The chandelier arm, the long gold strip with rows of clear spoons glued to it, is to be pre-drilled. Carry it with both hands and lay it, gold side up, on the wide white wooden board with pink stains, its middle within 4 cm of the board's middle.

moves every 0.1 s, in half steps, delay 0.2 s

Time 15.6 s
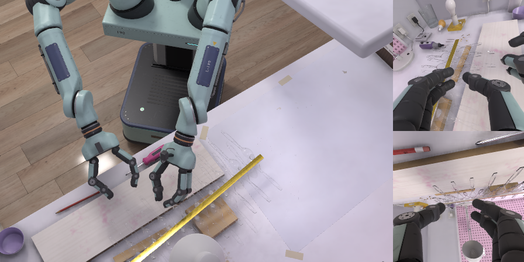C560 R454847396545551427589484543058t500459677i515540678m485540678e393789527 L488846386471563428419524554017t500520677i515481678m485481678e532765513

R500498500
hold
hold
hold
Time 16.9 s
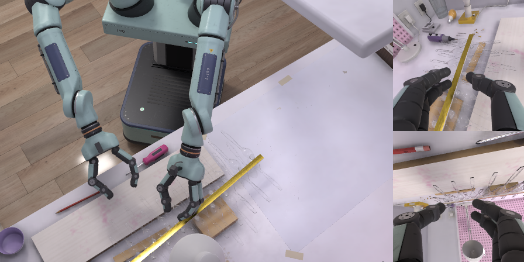C560 R454847396545551427589484543058t500459677i515540678m485540678e393787527 L497848376480569430413520545033t500528677i515473678m485473678e526771507

L503504495502494500500
hold
hold
hold
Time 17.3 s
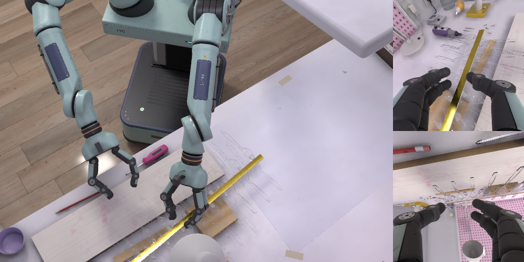C560 R454847396545551427589484543058t500459677i515540678m485540678e393787527 L500849372485572432410520540033t500529677i515473678m485473678e522776505

hold
L500508500
L502518500
L502528500
L502530500
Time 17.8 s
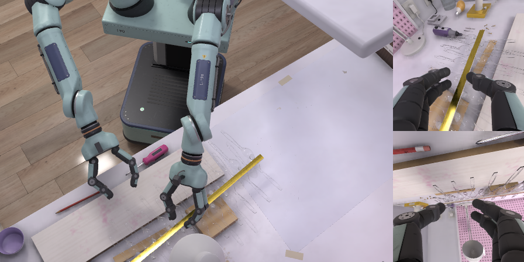C560 R454847396545551427589484543058t500459677i515540678m485540678e393787527 L500850372486572432410520539033t500529677i515473678m485473678e521776505

L500528500
L498522500
L498518500
L500514500
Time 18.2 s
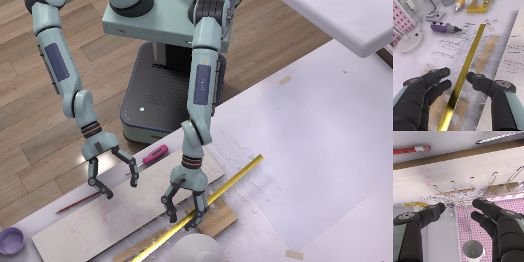C560 R454847396545551427589484543058t500459677i515540678m485540678e393787527 L501856372486572432410520539033t500529677i515473678m485473678e522778503

L502510500
L500506502
L500502502
hold
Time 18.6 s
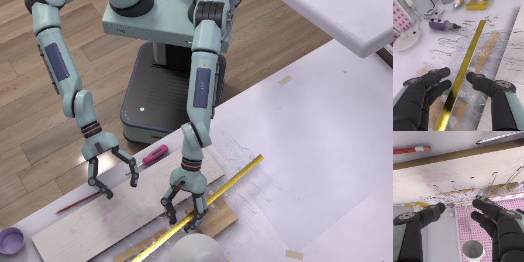C560 R454847396545551427589484543058t500459677i515540678m485540678e393787527 L500859372486572432410520539033t500529677i515473678m485473678e522780503

hold
L500498500t500496500i500504500m500504500
L500496500t500494500i500506500m500505500
L499496504m500505500
L497498509t500496499i500503499m500503499
